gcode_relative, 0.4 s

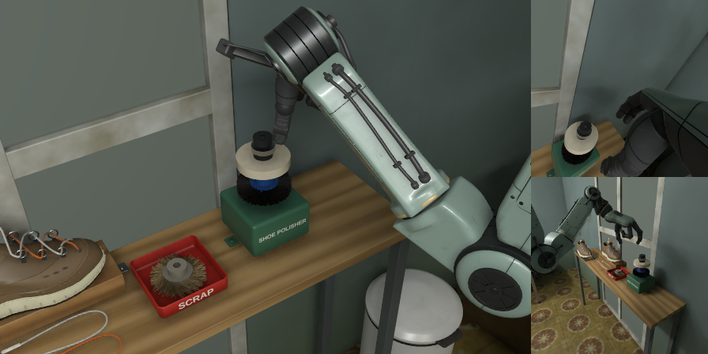R 541 20 317, 28 -2 -96, 49 -86 16, 80, tips 19 7 149, 31 106 150, 8 105 150, -13 48 80. Camera -111 525 827, 65 -45 -61, -58 -82 -2

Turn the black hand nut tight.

G91 G1 X-2.1 Y0.2 Z0.9 A0.0 B0.0 C0.0 S80.5
